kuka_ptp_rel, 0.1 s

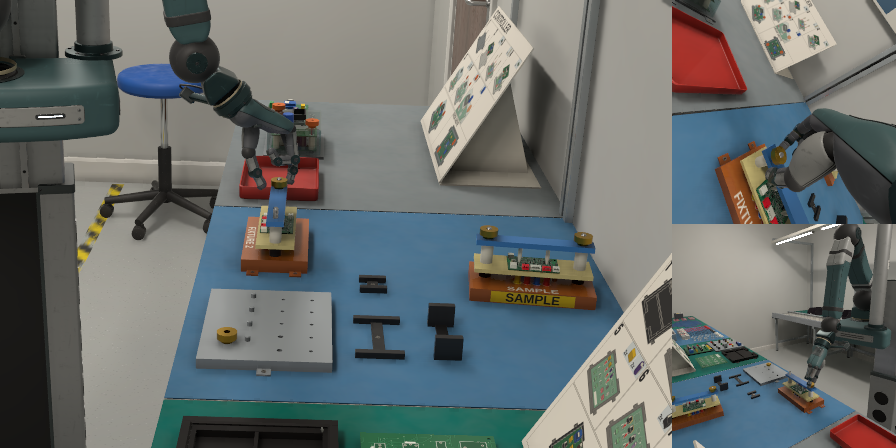R joints -90 34 136 -32 -16, 59 447 96, 17 10 -98, -22 97 6, 18, tips 15 25 124, 15 73 126, 6 44 74. Torso joints 748. Base. Camera 1732 136 679, -91 22 -36, 23 97 4

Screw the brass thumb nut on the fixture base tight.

PTP_REL {A1 -0.26, A2 0.19, A3 -0.39, A4 0.02, A5 -1.18}
GRIP(16.6)
